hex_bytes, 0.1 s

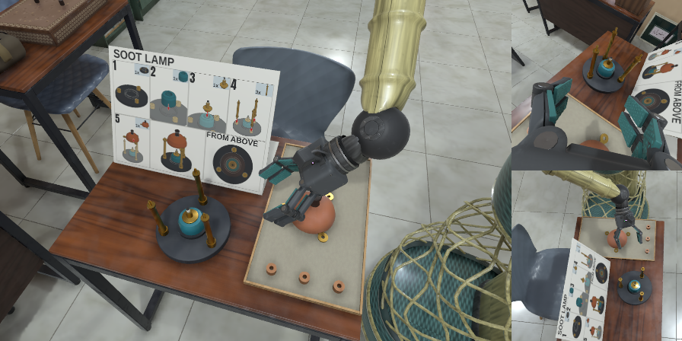R 28 522 354, -72 70 -6, -8 0 100, 88. Camera 671, -1 78 63, 100 1 0

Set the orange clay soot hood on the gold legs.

7468507417E37F98202B5
